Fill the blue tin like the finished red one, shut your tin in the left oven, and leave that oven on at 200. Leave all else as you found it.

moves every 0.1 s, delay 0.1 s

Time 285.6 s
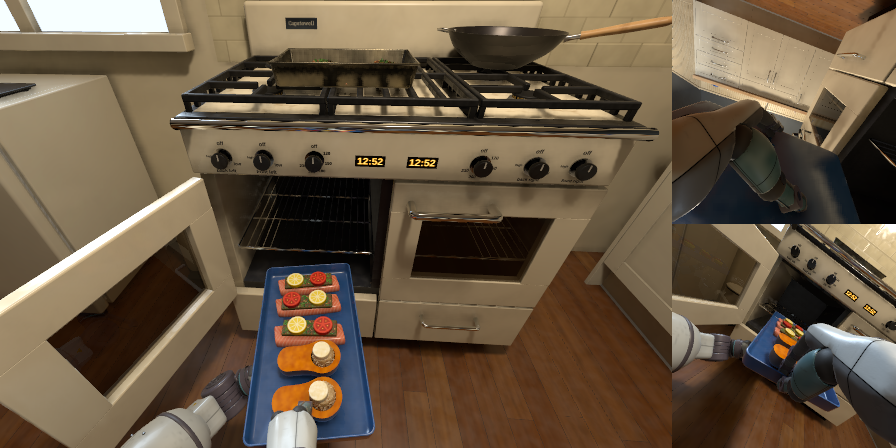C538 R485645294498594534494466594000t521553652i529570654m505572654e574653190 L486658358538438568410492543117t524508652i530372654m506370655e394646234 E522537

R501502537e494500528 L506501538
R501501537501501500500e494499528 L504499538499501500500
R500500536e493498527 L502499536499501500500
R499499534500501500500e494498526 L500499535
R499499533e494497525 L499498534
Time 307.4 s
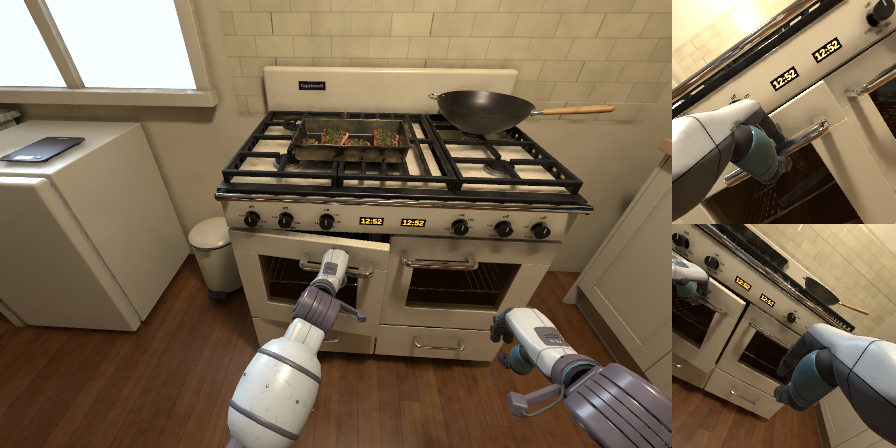C538 R583638331504594533510467594018t521539653i530577655m506577654e641612192 L505663406509580560490560421000t521451651i529437653m507443651e448658252 E522537

L504495517503495500500i503518492m500505498e504496517
L503495512502496500500e499496514
L502494507502497500500e498497511
L503494503501498501500e497498508
L503495504501499501500e496498509
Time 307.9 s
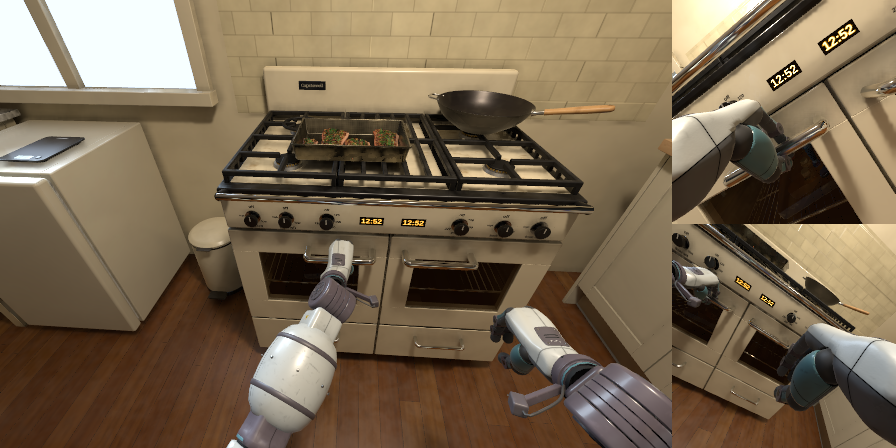C538 R583638331504594533510467594018t521539653i530577655m506577654e641612191 L507663415503577564498564423000t522451651i534438653m506444651e452656260 E522537

Le495498508
L502495503
hold
hold
L501495498500502501500t502483494i496508496m500502499e488499505
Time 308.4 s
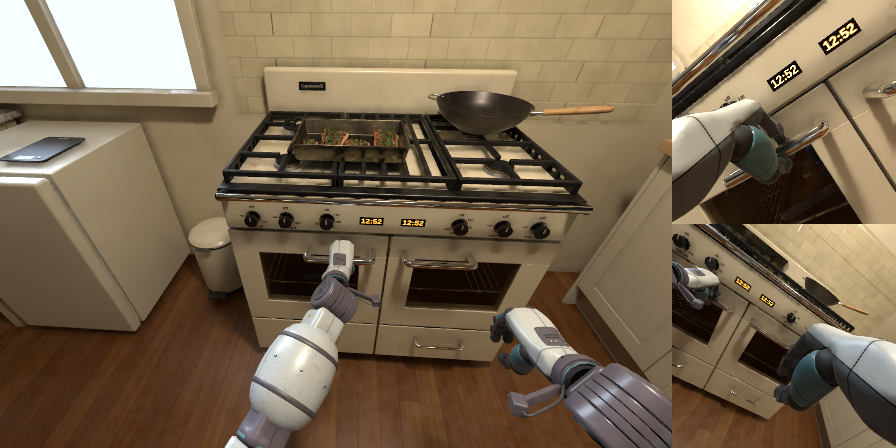C538 R583638332504594533510467594018t521539653i530577655m506577654e641612192 L508663416502576564499564424000t521453651i534440652m506445651e451656262 E522537

L500495494499503501500t500498500i500501500m500501500e479499505
L500495493t500501500i501500500m500499500e481499504
L500494493e488499502
L499488488t501499499i500501499m500499499e483499501
L497481482i499501499e471498503
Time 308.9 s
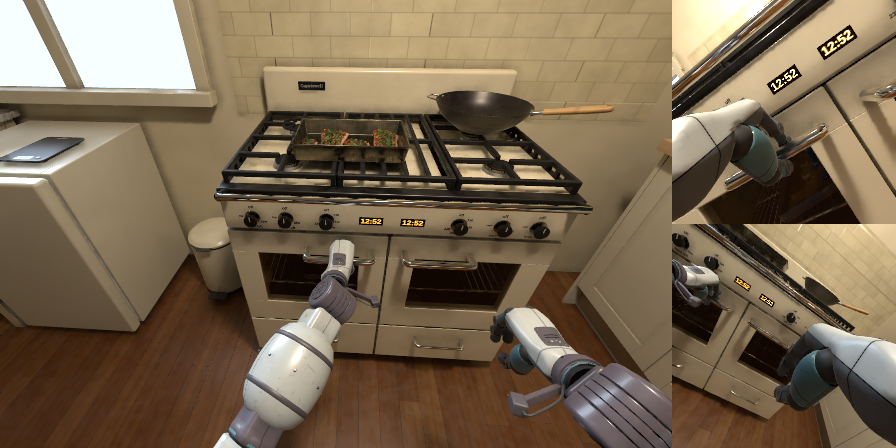C538 R583638332504594533510467594018t521539653i530577655m506577654e641612192 L508661415504577564497564423000t521458653i536436654m506441653e446656263 E522537

L495473478t501500499i499497499m500498498e465497504
L494468476502500500500t501495498m501501496e472498500
L492470480507500500500t501491498i498494499m501499496
L491482487512500500500t500496498i498490500m501488499e486504484
L490492494518500500500t500509500i497487501m500483502e488505480
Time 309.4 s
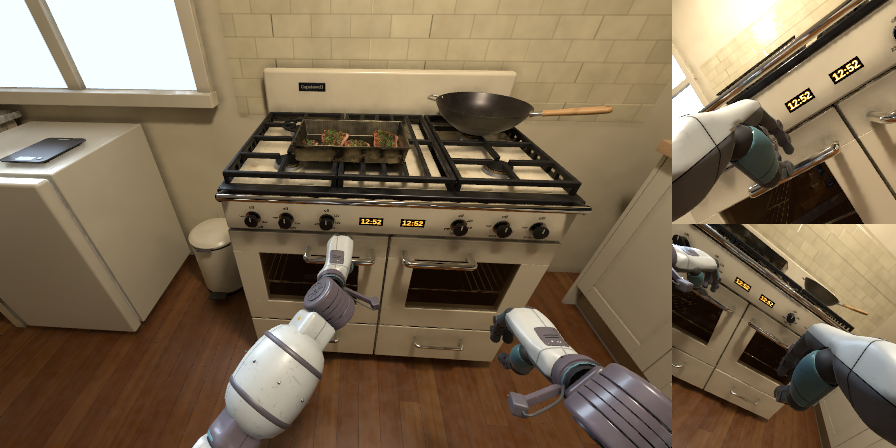C537 R583638332504594533510466594018t521539653i530577655m506577654e641612193 L506649407504572569497569428008t522460652i534430653m506434652e435656263 E522537

L488492496522500499500t499513501i497487502m500483503e487504480
L487489495524500499500t500514501i497488501m500487502e482500486
L486488494525500500500t500513501i498489501m500488501e471495498
L486487495525500500500t500511500i499490500m500490500e467492508
L485488497525500499500t500506500i500493500m500493500
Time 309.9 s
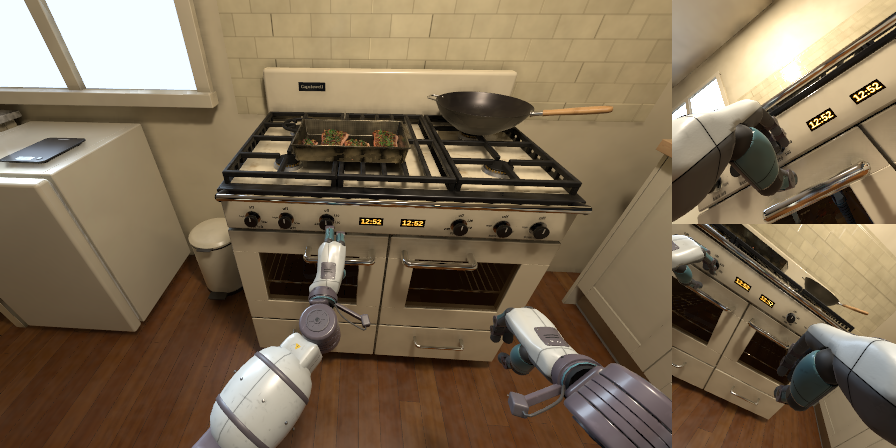C537 R583638332504594533510467594018t521539653i530577655m506577654e641612192 L501640405504541591498591459048t521479653i530410655m506410654e427656257 E522537

L486487497524500499500t500502500
L487488497523501499500t500499500
L489490497520501500500t500498500
L491494499515500500500t500497500
L494499500508500500500
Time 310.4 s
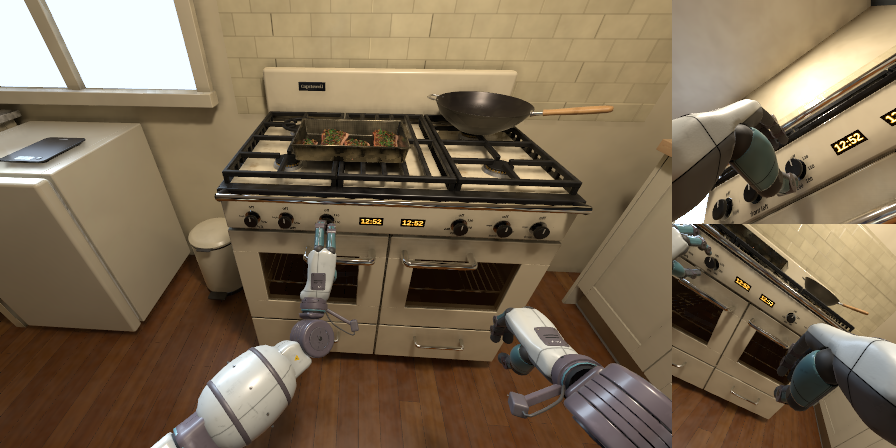C537 R583638332504594533510467594018t521539653i530577655m506577654e641612192 L496632404506505600500600495056t521481653i530405655m506405654e414651265 E522537

hold
L498501500
hold
hold
hold
hold
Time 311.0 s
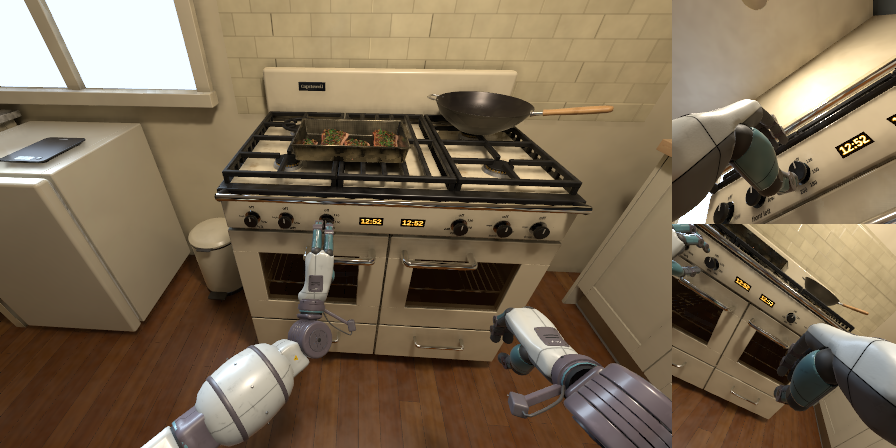C537 R583638332504594533510467594018t521539653i530577655m506577654e641612192 L494631404506500600500600500054t521480653i530405655m506405654e412649268 E522537

hold
L499501500
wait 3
L500499512
L499499523
L499499529
